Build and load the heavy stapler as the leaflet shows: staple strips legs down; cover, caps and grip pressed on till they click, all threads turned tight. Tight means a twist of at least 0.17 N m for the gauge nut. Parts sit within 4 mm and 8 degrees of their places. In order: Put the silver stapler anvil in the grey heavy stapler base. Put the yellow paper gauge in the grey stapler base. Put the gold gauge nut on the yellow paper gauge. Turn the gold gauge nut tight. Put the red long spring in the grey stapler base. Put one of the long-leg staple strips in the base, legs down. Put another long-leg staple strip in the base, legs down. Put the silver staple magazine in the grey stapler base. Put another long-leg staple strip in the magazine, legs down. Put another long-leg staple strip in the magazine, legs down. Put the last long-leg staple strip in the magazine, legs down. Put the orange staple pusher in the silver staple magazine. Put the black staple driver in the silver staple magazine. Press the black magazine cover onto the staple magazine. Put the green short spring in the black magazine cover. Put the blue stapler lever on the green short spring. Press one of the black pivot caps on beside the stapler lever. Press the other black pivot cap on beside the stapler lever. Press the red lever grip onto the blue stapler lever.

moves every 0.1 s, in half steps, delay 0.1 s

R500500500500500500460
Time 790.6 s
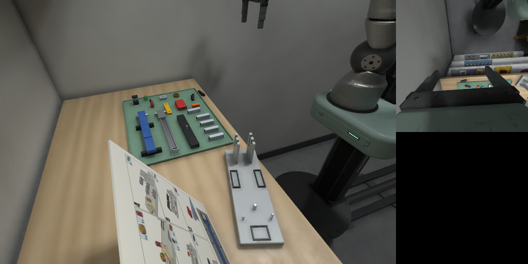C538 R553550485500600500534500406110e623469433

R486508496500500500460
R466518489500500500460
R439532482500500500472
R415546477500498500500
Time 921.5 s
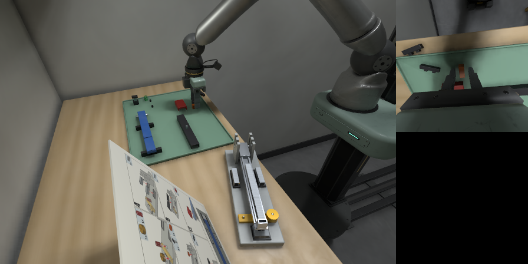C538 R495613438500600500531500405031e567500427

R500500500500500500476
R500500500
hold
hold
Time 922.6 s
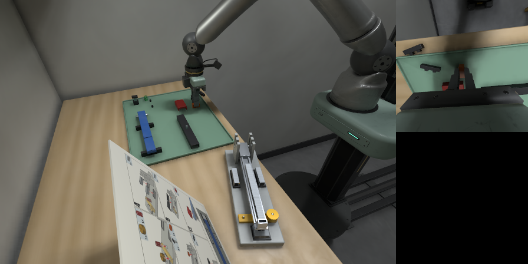C538 R495611438500600500531500405011e567499427

R504426491500480500500
R511412471500470500500
R519412445500464500500
R531440418500462500500
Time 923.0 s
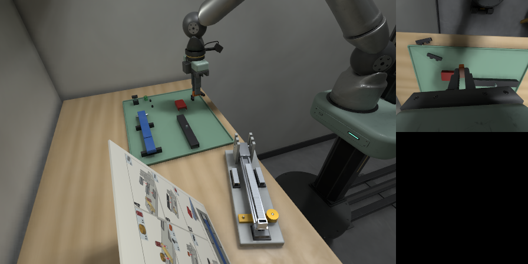C538 R498592431499600500550500414011e577490426

R539472399501462497500
R542488388501464497500
R542492388500464500500
R542492388498462501500
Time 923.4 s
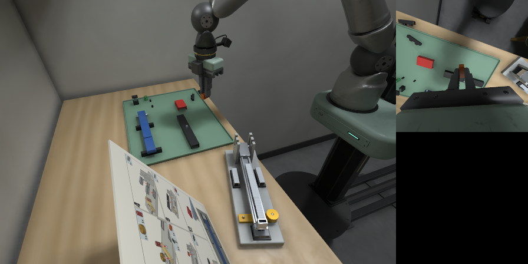C538 R506588411500600500570500429011e583485420

R541492389500462500500
R542492388500464500500
R542492388499464498500
R542492388499462498500
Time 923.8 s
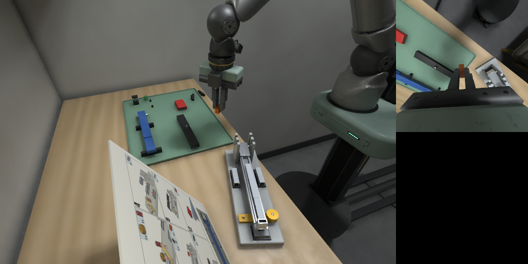C538 R515586386500600500588501452011e588482413

R542492388500462500500
R542496388500464500500
R540504392497464499500
R533530412497466499500
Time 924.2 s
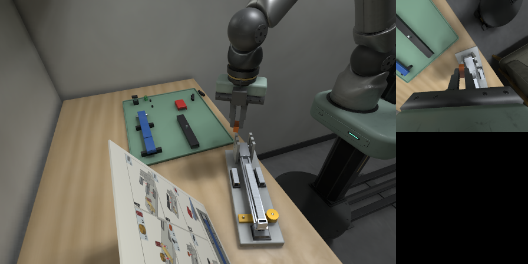C538 R524585361500600500598500478011e590482406

R524550438500470500500
R514550464500480500500
R505538485500490500500
R501520497500496500500
